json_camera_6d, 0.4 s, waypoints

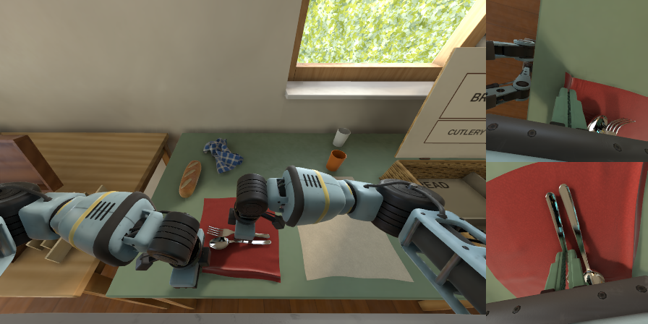R -6 218 504, -12 71 70, -7 70 -71, 7. L -122 286 439, 0 72 70, 0 -70 72, 2. Base. Head 0 45. Camera 530, 0 -71 -70
{"right": {"position": [-0.006, 0.218, 0.504], "rotation": [0.990, 0.137, 0.033, -0.072, 0.696, -0.715], "gripper": 0.007}, "left": {"position": [-0.122, 0.286, 0.439], "rotation": [-1.000, 0.003, -0.003, -0.005, -0.697, 0.717], "gripper": 0.002}, "base": [0.000, 0.000, 0.000], "head": [0.002, 0.782]}

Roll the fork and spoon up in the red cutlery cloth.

{"right": {"position": [-0.005, 0.208, 0.494], "rotation": [0.991, 0.132, 0.026, -0.073, 0.690, -0.720], "gripper": 0.000}, "left": {"position": [-0.122, 0.286, 0.439], "rotation": [-1.000, 0.003, -0.003, -0.005, -0.698, 0.716], "gripper": 0.000}, "base": [0.000, 0.000, 0.000], "head": [0.002, 0.784]}
